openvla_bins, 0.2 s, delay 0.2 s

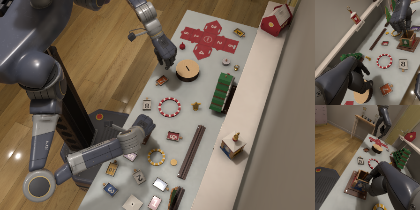R -73 98 1268, -10 35 93, 49 -80 35, 0, tips 16 37 124, 16 52 126, 7 44 70, -10 40 63, -21 39 57. L 28 -172 1333, 4 51 86, -66 -63 41, 8, tips 15 -30 124, 16 -63 125, 7 -44 75, -10 -41 66, -22 -39 60. Base. Camera 1208, -4 -51 -86

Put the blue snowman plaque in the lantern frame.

128 129 129 128 128 128 0 128 128 128 128 128 128 128 128 128 128 128 128 128 128 128 128 128 128 128 128 128 20 128 128 128 128 128 128 128 128 128 128 128 128 128 128 128 128 128 128
